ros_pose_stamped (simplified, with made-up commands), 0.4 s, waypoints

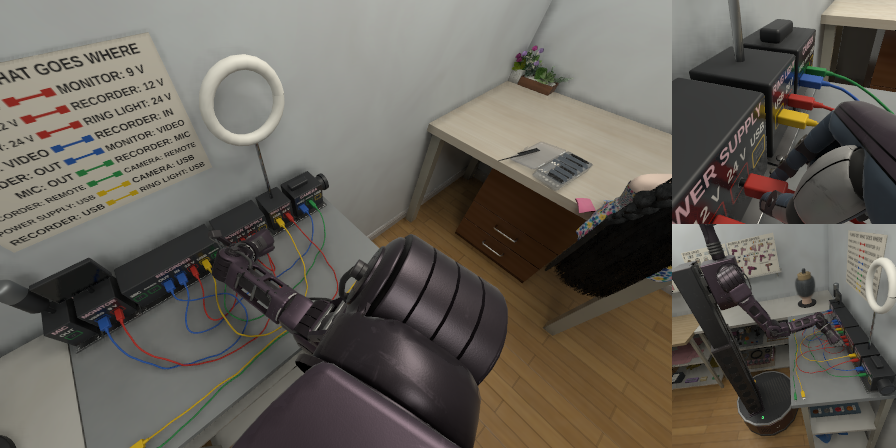R 516 -333 58, 58 -25 -77, -36 -93 3, 1, tips 12 30 104, 13 48 106, 6 37 53, -9 36 47, -18 35 43. Base. Head -59 52. Camera 86 -66 702, 31 -53 -79, -86 -51 0
pose: {position: {x: 0.5156, y: -0.3330, z: 0.0580}, orientation: {x: 0.926, y: -0.168, z: 0.330, w: 0.077}}
gripper: {position: 0.0007}
thumb: {thumb_x: 0.0121, thumb_y: 0.0296, thumb_z: 0.1037}
index: {index_x: 0.0132, index_y: 0.0485, index_z: 0.1058}
middle: {middle_x: 0.0056, middle_y: 0.0374, middle_z: 0.0533}
ring: {ring_x: -0.0088, ring_y: 0.0364, ring_z: 0.0473}
little: {little_x: -0.0184, little_y: 0.0350, little_z: 0.0429}
base: {forward: 0.0000, left: 0.0000, turn_left: 0.000}
head: {pan: -1.038, tilt: 0.908}

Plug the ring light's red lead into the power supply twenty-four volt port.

pose: {position: {x: 0.5231, y: -0.3330, z: 0.0582}, orientation: {x: 0.926, y: -0.166, z: 0.332, w: 0.076}}
gripper: {position: 0.0000}
thumb: {thumb_x: 0.0201, thumb_y: 0.0626, thumb_z: 0.0857}
index: {index_x: 0.0212, index_y: 0.0145, index_z: 0.0838}
middle: {middle_x: 0.0055, middle_y: 0.0373, middle_z: 0.0540}
ring: {ring_x: -0.0088, ring_y: 0.0366, ring_z: 0.0470}
little: {little_x: -0.0181, little_y: 0.0350, little_z: 0.0428}
base: {forward: 0.0001, left: 0.0000, turn_left: 0.000}
